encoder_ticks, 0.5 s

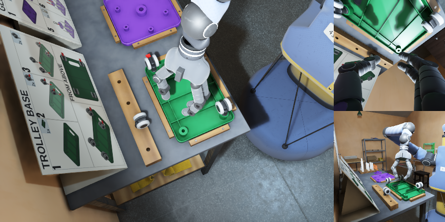R joints 144 45 -119 127 -69 19 63, 650 -207 139, 31 9 -95, -30 95 -1, 47, tips 0 -35 176, 15 34 179, -15 34 178. Torso joints 361. Base. Camera 866 29 917, -21 -28 -94, -74 67 -4
3690,2565,698,3498,1265,2264,2766,47,0,-35,176,15,34,179,-15,34,178,361,0,0,2048

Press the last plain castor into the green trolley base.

3672,2523,671,3445,1224,2213,2972,47,0,-36,176,15,34,178,-15,34,178,360,0,0,2048
